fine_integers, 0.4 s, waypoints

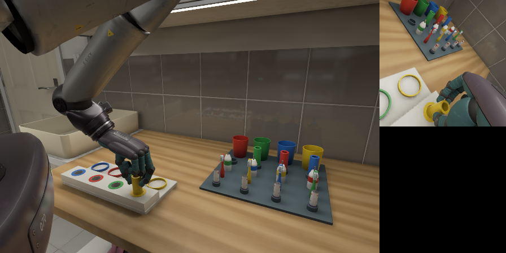R 309 240 72, 2 -6 -100, 84 -53 4, 16, tips 15 30 123, 21 61 125, 4 61 126, -10 40 66, -21 39 59. Base. Camera 196 -241 351, 46 84 -29, 87 -49 -3
30886,23990,7213,27025,14878,-198,1615,1529,3025,12341,2106,6137,12499,384,6142,12567,-1016,4016,6590,-2147,3897,5929,0,0,0

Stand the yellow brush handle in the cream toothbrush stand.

30975,24012,8780,27024,14884,-202,2354,1522,2580,12313,2117,6629,12480,383,6638,12572,-1031,4018,6677,-2090,3895,5989,47,51,2
